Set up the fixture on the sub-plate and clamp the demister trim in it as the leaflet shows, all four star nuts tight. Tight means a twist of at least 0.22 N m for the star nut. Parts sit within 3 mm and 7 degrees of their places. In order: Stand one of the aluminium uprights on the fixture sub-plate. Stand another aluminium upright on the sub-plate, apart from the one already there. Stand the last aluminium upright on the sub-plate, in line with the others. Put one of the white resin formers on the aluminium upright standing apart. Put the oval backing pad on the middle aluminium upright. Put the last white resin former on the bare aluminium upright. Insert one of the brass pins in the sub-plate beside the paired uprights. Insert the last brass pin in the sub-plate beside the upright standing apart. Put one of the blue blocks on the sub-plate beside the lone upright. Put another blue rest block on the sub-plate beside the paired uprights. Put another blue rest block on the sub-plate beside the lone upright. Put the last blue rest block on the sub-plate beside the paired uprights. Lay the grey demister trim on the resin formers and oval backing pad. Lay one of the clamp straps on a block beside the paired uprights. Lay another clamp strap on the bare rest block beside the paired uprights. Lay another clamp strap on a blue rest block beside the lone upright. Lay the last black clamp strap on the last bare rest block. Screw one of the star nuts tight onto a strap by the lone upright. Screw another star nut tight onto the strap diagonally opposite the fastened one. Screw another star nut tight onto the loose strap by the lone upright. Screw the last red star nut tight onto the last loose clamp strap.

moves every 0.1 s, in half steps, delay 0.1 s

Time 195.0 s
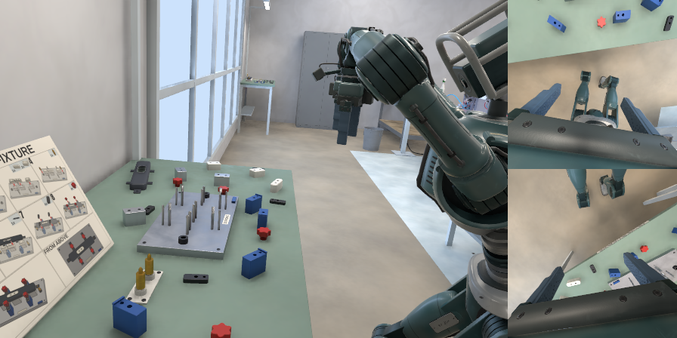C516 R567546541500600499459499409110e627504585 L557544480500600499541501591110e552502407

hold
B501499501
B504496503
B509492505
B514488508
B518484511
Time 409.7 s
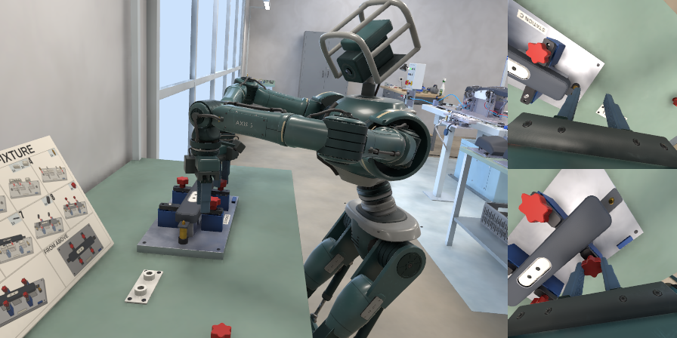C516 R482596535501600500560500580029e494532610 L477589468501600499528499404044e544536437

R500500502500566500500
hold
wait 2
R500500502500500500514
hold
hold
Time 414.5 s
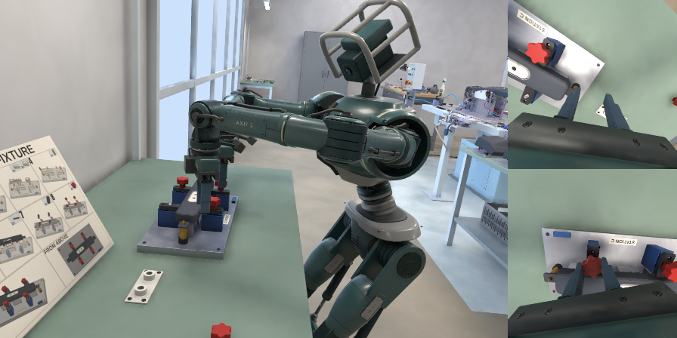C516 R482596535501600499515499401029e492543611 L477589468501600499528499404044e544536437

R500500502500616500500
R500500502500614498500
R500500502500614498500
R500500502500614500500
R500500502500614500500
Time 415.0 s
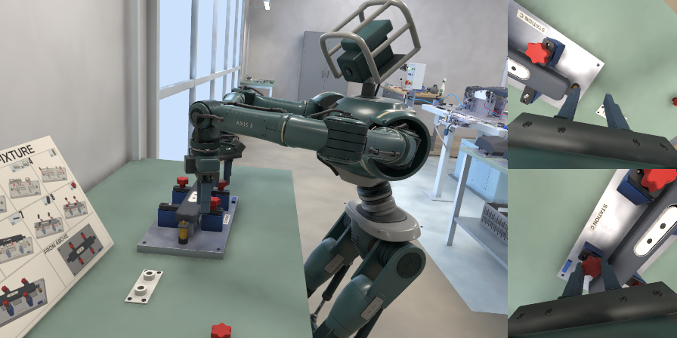C516 R482596535500600500419500441029e492541611 L477589468501600499528499404044e544536437

R500500502500616498500e502486500
R500500502500616500500
R500500502500614500500
R500500502500612500500
R500500502500614500500
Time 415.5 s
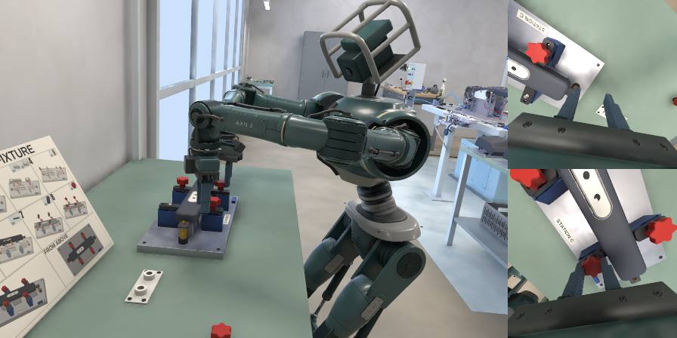C516 R482596535500600500411500545029e493538610 L477589468501600499528499404044e544536437

R500500502500614500500
R500500502500614500500
R500500502500612500500e502486499
R500500502500614500500
R500500502500614500500
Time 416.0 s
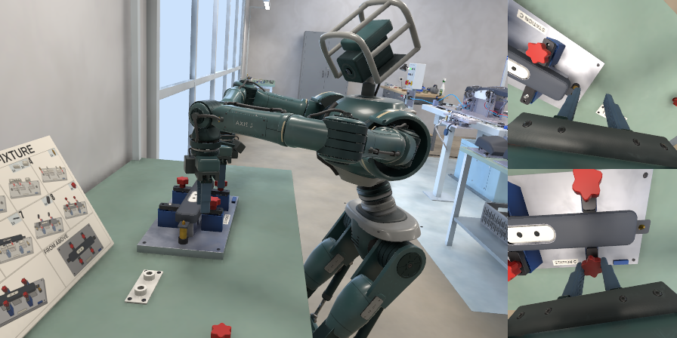C516 R482596535501600500499500600029e493535610 L477589468501600499528499404044e544536437

R500500502500614500500
R500500502500614500500e505480497
R500500502500612500500
R500500502500588500500
R500500502500542500500
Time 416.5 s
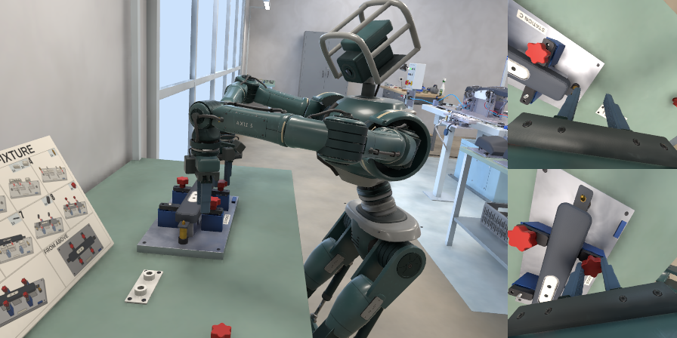C516 R482596535501600500587499550029e494531609 L477589468501600499528499404044e544536437

hold
hold
R500500502500500500514
hold
hold
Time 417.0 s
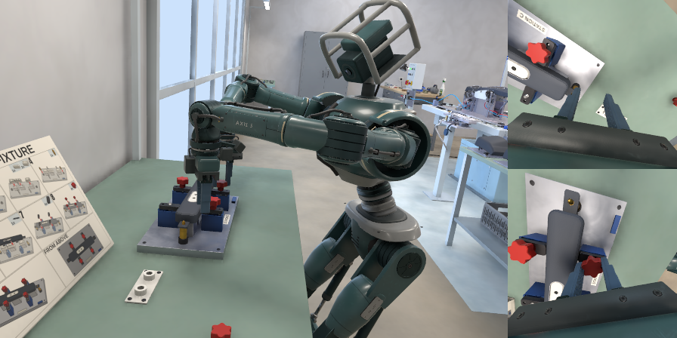C516 R482596535501600500592499540036e494530609 L477589468501600499528499404044e544536437

hold
R500500500500492500500
R500500500500450500500
R500500500500408500500
R500500500500390500500
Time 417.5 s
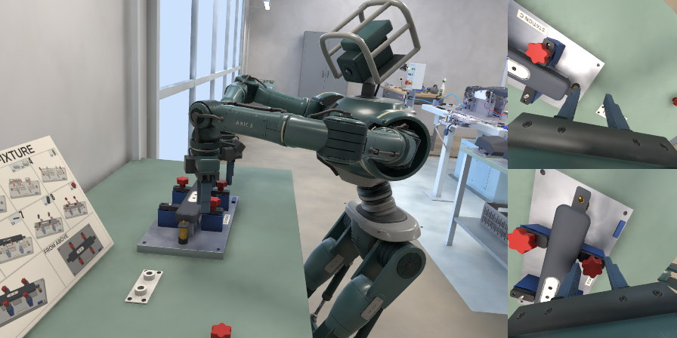C516 R482596535501600500578499562043e494531610 L477589468501600499528499404044e544536437

R500500498500386500500
R500500500500386500500
R500500500500386500500
R500500500500388500500
R500500500500384500500
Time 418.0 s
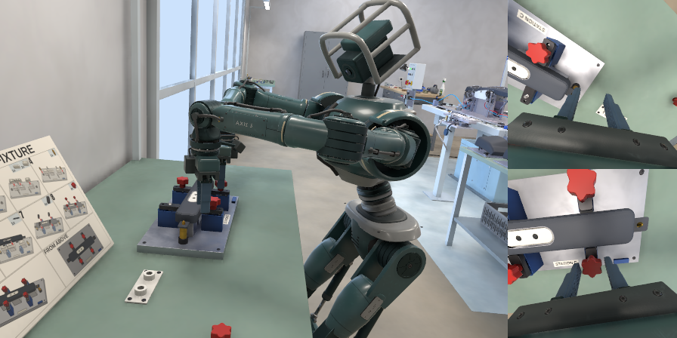C516 R482596535501600500482500598043e493535610 L477589468501600499528499404044e544536437

R500500498500384500500
R500502500500388500500
R500500500500388500500e500504502
R500500500500386500500
R500500500500386500500
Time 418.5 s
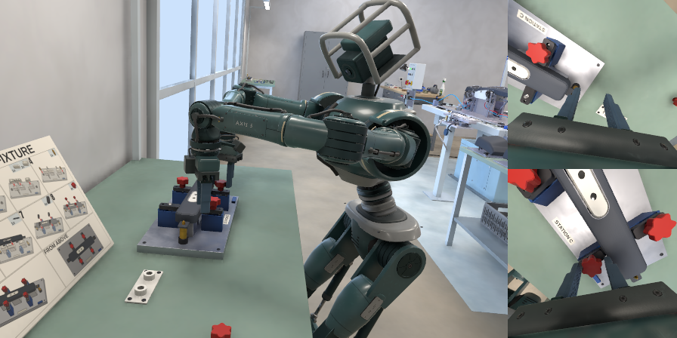C516 R482596535500600500404500529043e493538610 L477589468501600499528499404044e544536437

R500500500500386498500
R500500500500386498500
R500500498500386500500
R500500500498386500500
R500500500500384500500
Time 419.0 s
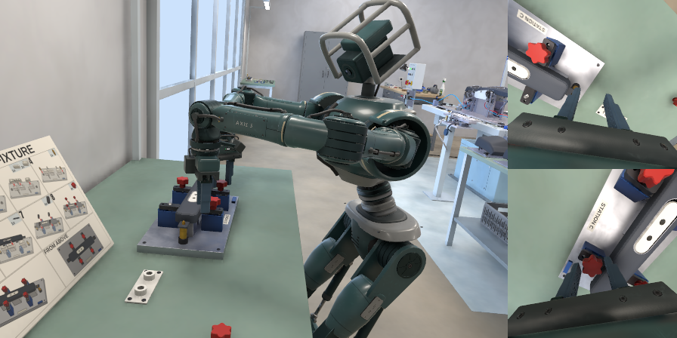C516 R482596535501600500430501429043e492541610 L477589468501600499528499404044e544536437

R500500500500386500500
R500500500500386500500
R500500500500386500500e500500500
R500500500500388500500
R500500498500384500500
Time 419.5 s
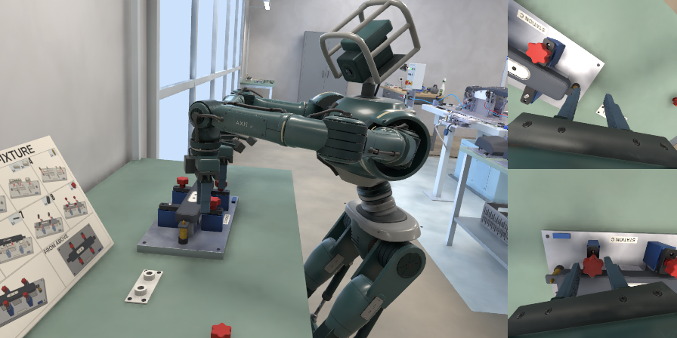C516 R482596535501600500531499405043e492543611 L477589468501600499528499404044e544536437

R500502500500394500460
R500500500500434500460
R500500500500478500460
R500500500500498500467
hold
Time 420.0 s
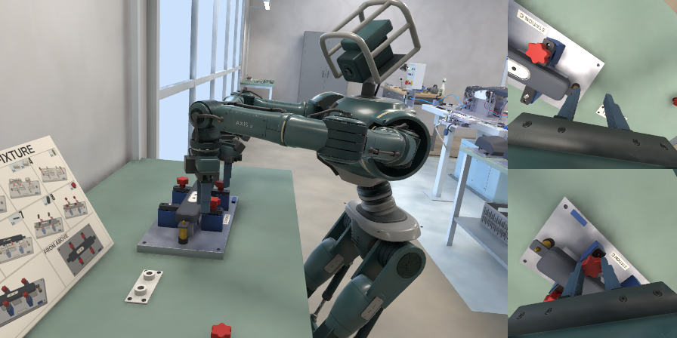C516 R482596535501600499581499441030e492544611 L477589468501600499528499404044e544536437

hold
R500500500502508500500
R500500500502548500500
R500500500502590500500
R500500500502606500500
R500500502500610500500e500488498
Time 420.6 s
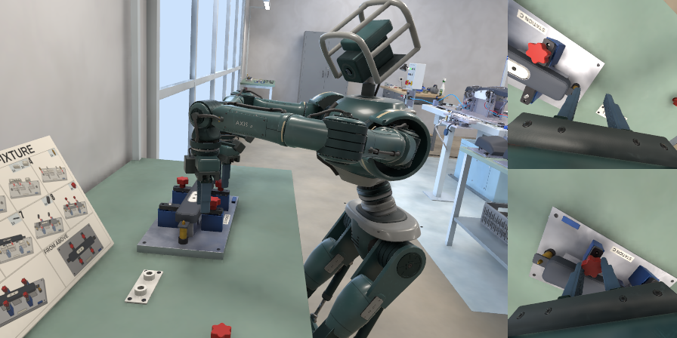C516 R482596535501600499555499417029e492544611 L477589468501600499528499404044e544536437

R500500502500612500500
R500500502500610500500
R500500500500612500500
R500500500500612498500
R500500502500612498500
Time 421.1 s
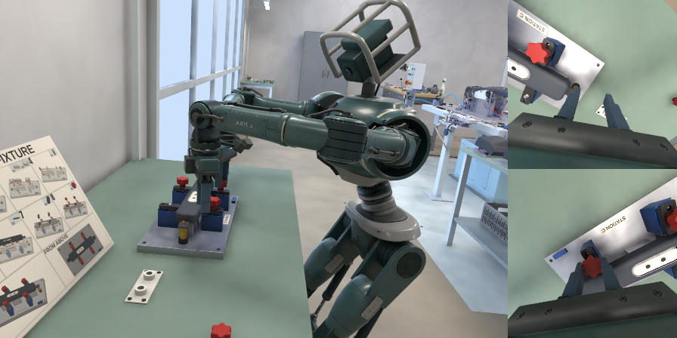C516 R482596535501600499454500411029e492542611 L477589468501600499528499404044e544536437

R500500502500610500500e502486500
R500500502500610500500
R500500502500612498500
R500500502500612500500
R500500502500612500500
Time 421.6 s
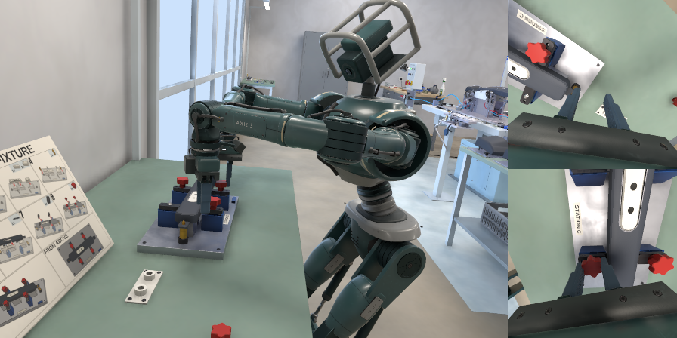C516 R482596535500600500400500497029e492539610 L477589468501600499528499404044e544536437

R500500502500610500500
R500500502500610500500e502486499
R500500502500612500500
R500500502500612500500
R500500502500612500500
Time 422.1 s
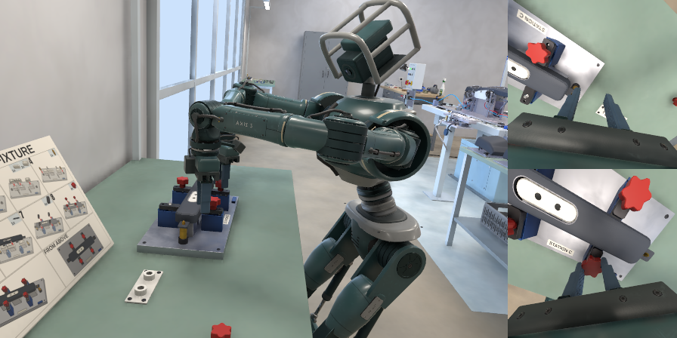C516 R482596535501600500448500586029e493536610 L477589468501600499528499404044e544536437

R500500502500612500500
R500500502500610500500
R500500502500608500500e503482497
R500500502500600500500
R500500502500582500500
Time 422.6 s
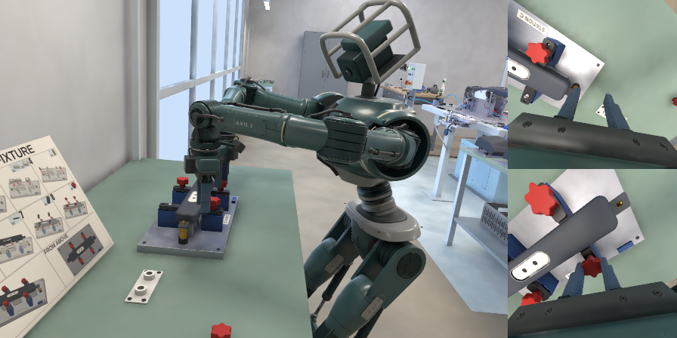C516 R482596535501600500549499587029e493533610 L477589468501600499528499404044e544536437

R500500502500548500500
R500500502500518500500
hold
hold
R500500502500504500514 L501498496500490500500
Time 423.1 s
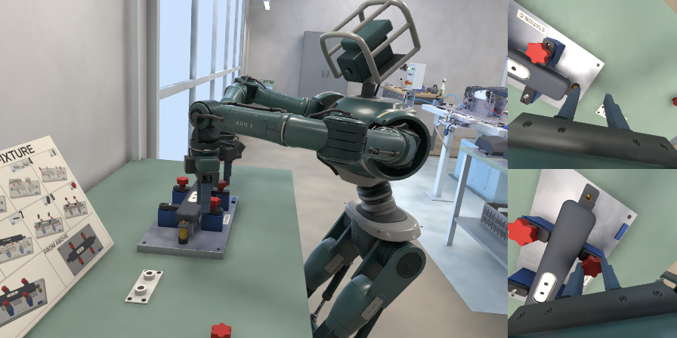C516 R482596535501600500577499563029e494532609 L477589468501600499528499404044e544536437

R500496502 L502498490500478500505
R500478500 L505498481500460500500
R500460498 L507496473500442498500
R500460500 L508496469500432498500
R502468507 L507498465500426500500e517494488
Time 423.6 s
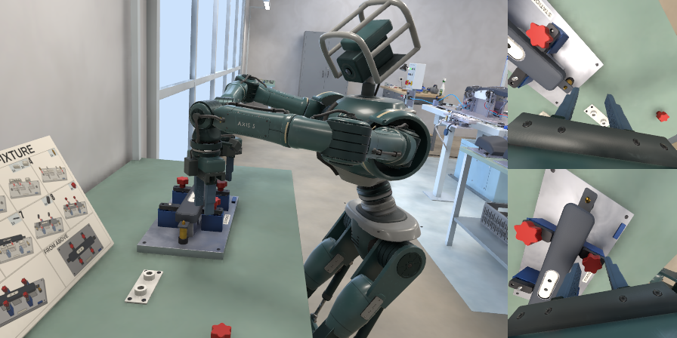C516 R482592535501600500578499562043e494530610 L478588464502600500556499417049e546536435

R508482527500496500500 L507500463500422500500e520496486
R515494547500492500500 L509500463502422500500e520498486
R523500567500490500500 L508500467502424500500e517500488
R528500579500490500500 L509500465500422500500e515498489
R523502565500492500500 L509498465500422500500e515500489
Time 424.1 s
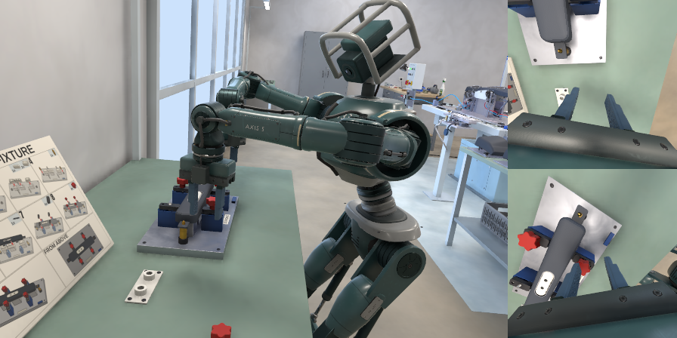C516 R485587545501600500575500566043e496528620 L480588454501600501597500475049e551536432

R514504543502494500500 L509500463500422500500e515502489
R506502518 L507502463500422498500e516496492
R501500504 L507504463502424500500
L509506463500424500500
L509510463500422500500
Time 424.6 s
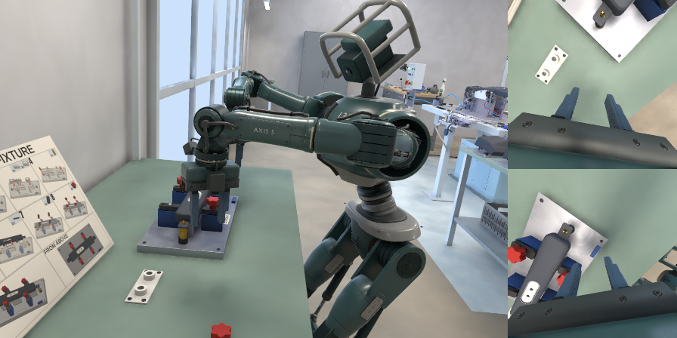C516 R488588555500600500572500569043e498528630 L482588444500600501588500548049e556536429

L507514463500422500500
L507516465500424500500e514500493
L509516463500422498500
L509514465502422500500
L509516463502422500500
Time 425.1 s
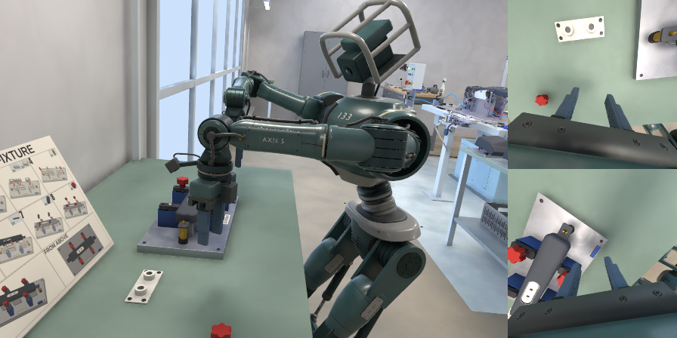C516 R488588555500600500572500569043e498528630 L485592434499600500531500595049e560537427

L509516463500424500500
L507516463500424500500
L507516463500422500500e509502496
L509516463500422500500e505498497
L509516463500422500500e505500497
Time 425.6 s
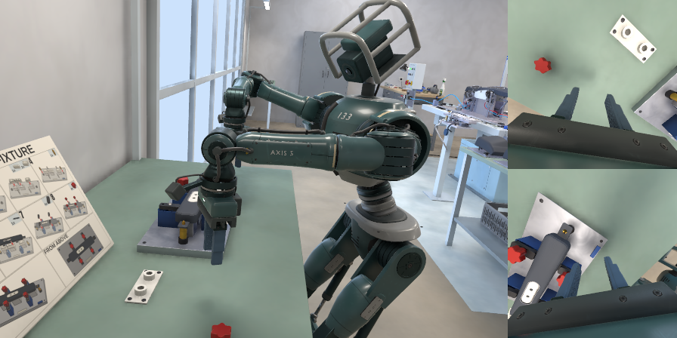C516 R488588555500600500572500569043e498528630 L488596424499600500459500591049e563539425

L509516465500422500500
L509516463500422500500
L509516463502424500500
L509516463502424500500
L509516463500422498500e496502501
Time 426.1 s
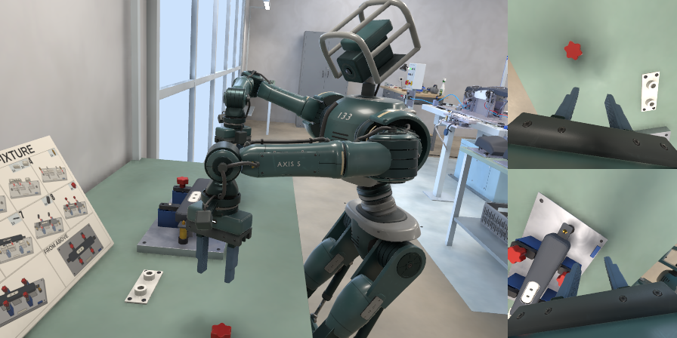C516 R488588555500600500572500569043e498528630 L490601414500600499408500539049e565541424

L507516465500422500500e498498501
L507516465500422500500
R500500500 L509516463500422500500
L509516463500422500500
L509516463500424500500
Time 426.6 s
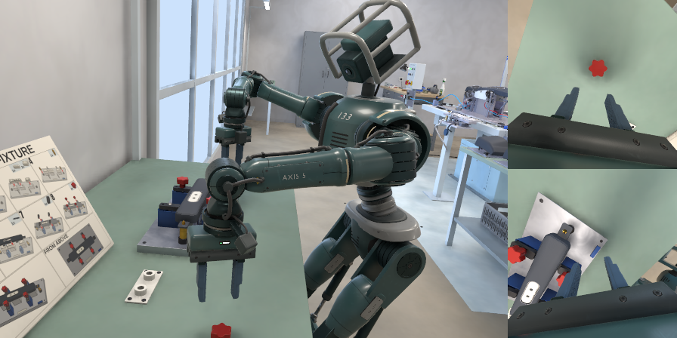C516 R488588555500600500572500569043e498528630 L493605404501600499406501465049e564542424

L508514467500430500500
L507512471500436500500
L505508479500452500500e495498503
L503504486500472500500
L499500494500488500500
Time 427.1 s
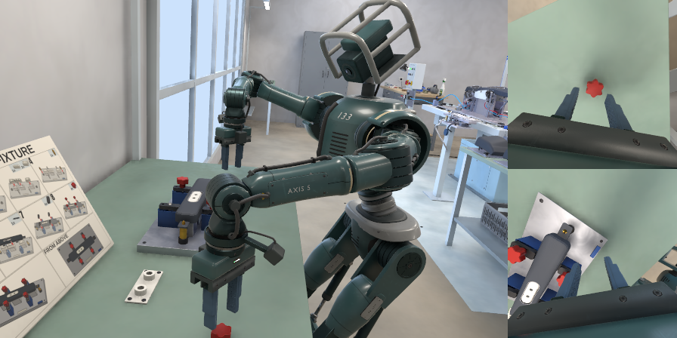C516 R488588555500600500572500569043e498528630 L495609395502600500444501417049e562544424

hold
L500500500
hold
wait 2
L500522500
L500542500
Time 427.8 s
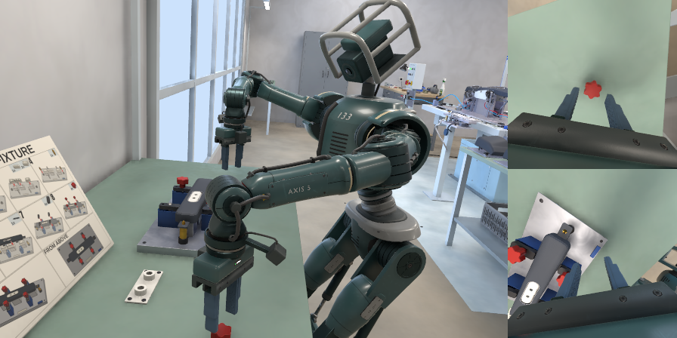C516 R488588555500600500572500569043e498528630 L495609395502600500449501414049e562544425

L500538500
L498524500500500502460
L500510500500500502460
L500504500500500500460
L500500500500500500463
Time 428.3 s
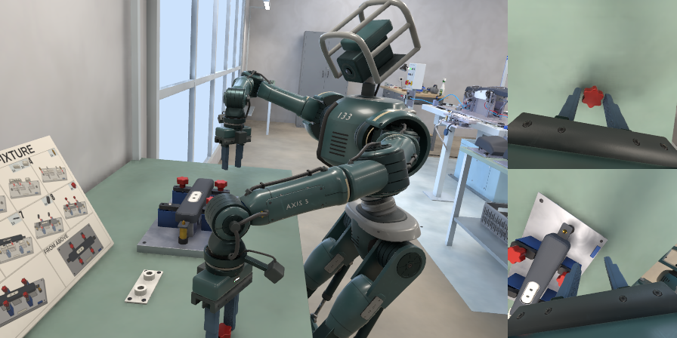C516 R488588555500600500572500569043e498528630 L495617395501600500449500414037e561547425

L500500500
hold
L500498500
L500484500
L499466504
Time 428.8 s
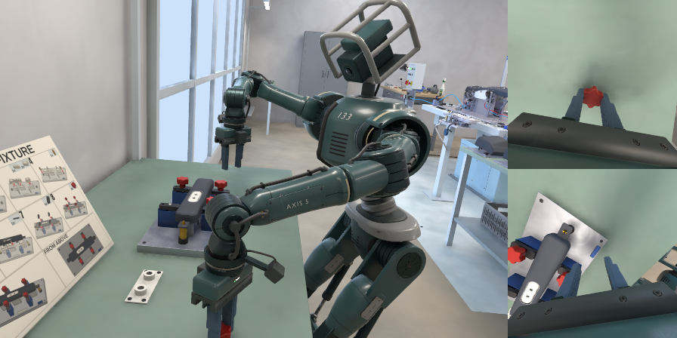C516 R488588555500600500572500569043e498528630 L495616395501600500449500414030e561547425

L493442519500502500500
L484422539500504498500
L473414568500506498500e494456509
L463416592500510500500
L457434607500512500500
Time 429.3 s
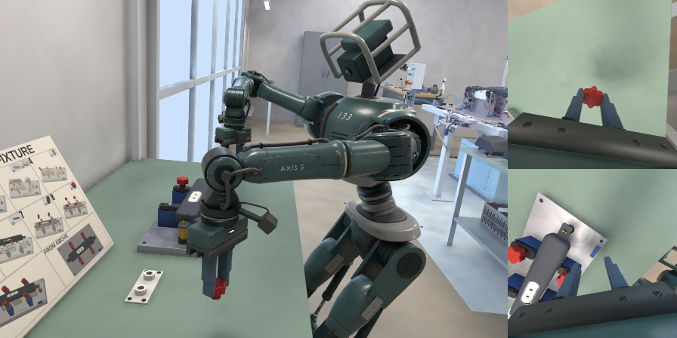C516 R488588555500600500572500569043e498528630 L490598406501600499445500416030e562540425

L456456613502514500500
L456480613502514499500
L454494614502512499500e453486532
L456502613500512500500e450486535
L456500613500512502500e449488539
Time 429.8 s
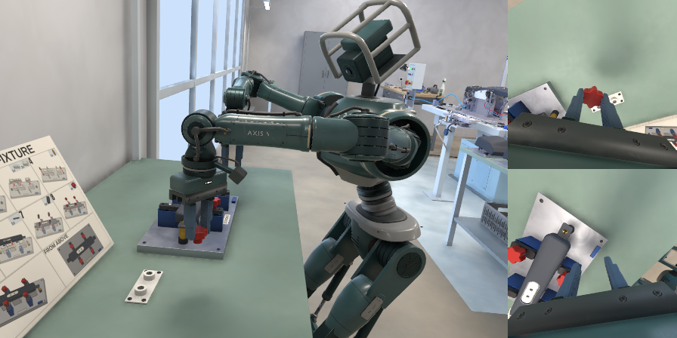C516 R488588555500600500572500569043e498528630 L477590437502600499436501424030e553534431

L457500611500512500500e448494545
L454500612502514500500e442494554
L454502612502514500500
L457500611500512500500
L454500612500512500500
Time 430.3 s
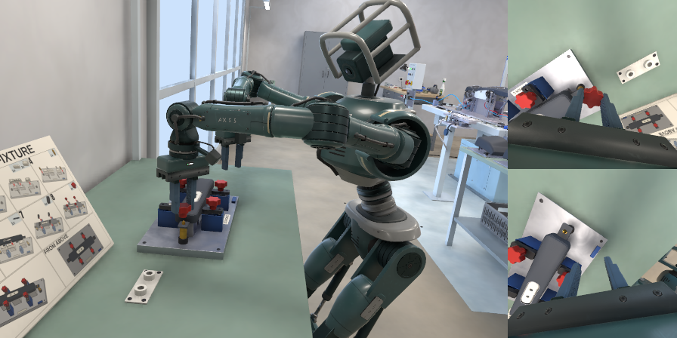C516 R488588555500600500572500569043e498528630 L464590468502600499426501432030e537531445

L455500610500512502500
L458502605500512502500e453504583
L464506590500510502500e460508579
L474514564500508500500e475510560
L485518536
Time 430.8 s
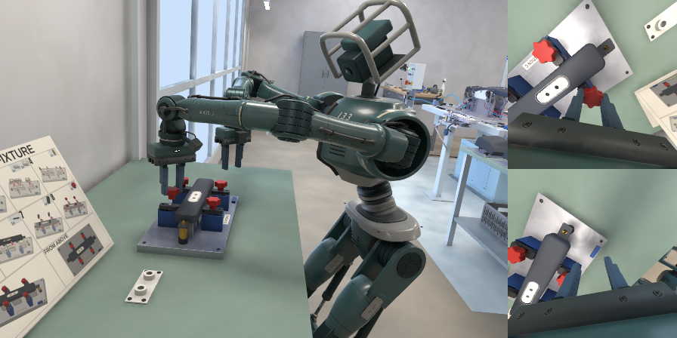C516 R488588556500600500572500569043e498528630 L453591496501600499420500440030e523534467

L492514517502502500500
L496508509
hold
L500500502500500502500
hold
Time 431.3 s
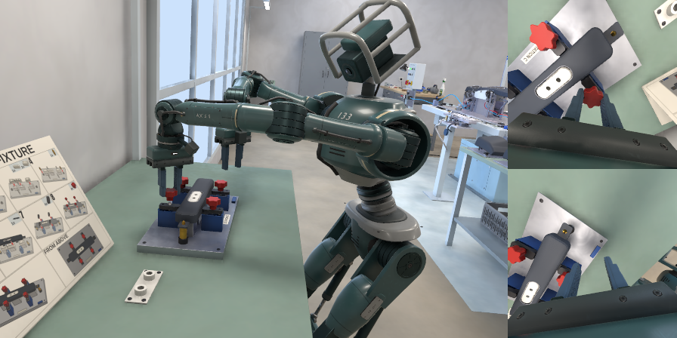C516 R488588555500600500572500569043e498528630 L451593499501600499419501442030e520536473

L500500498
hold
L500506500500496500500
L500510500500492500500
L502512500
